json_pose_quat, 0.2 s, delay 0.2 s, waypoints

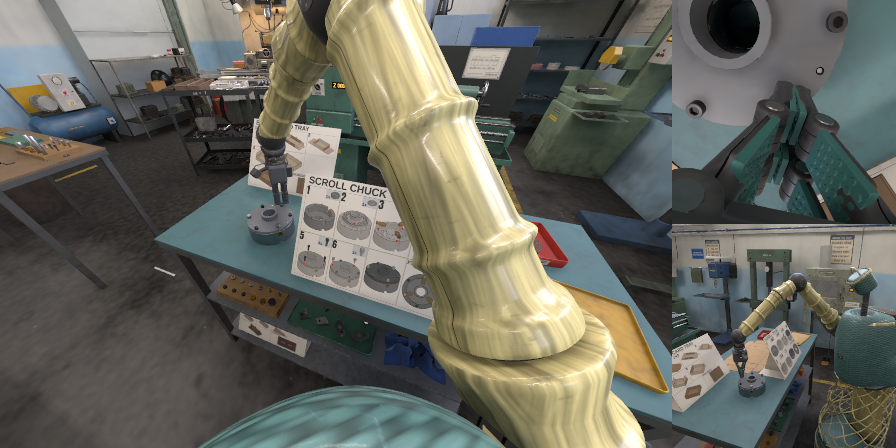R 843 -81 94, 1 3 -100, 100 -5 1, 0. Base. Head -20 40. Camera 131 -30 554, 72 -27 -64, -35 -94 0
{"arm": {"position": [0.843, -0.081, 0.094], "rotation": [0.008, -0.725, -0.689, -0.012], "gripper": 0.000}, "base": [0.000, 0.000, 0.000], "head": [-0.356, 0.700]}

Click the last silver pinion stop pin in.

{"arm": {"position": [0.771, -0.063, 0.122], "rotation": [0.007, -0.724, -0.689, -0.011]}}
